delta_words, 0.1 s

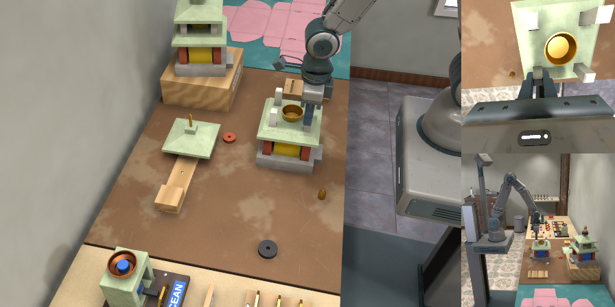R 195 699 802, 0 100 0, 21 0 98, 17. Base. Camera 873, 0 72 69, 100 0 0

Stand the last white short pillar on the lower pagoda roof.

R right 0 open 14 B500500500
